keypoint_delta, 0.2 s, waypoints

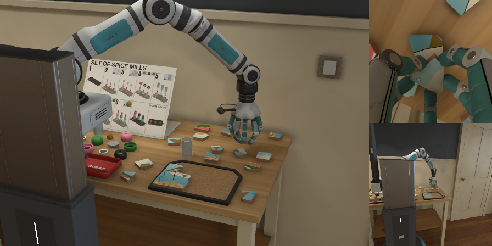R 222 716 1510, 0 100 -3, 67 3 74, 35, tips 0 -22 147, 28 -9 146, 14 19 146, -18 24 146, -30 -9 146. Base. Camera 781, 0 40 92, 100 1 0

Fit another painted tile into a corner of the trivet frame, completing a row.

R444489480507499503484501484t500509496i489503496m493491495r509491495l510502496 B500500500
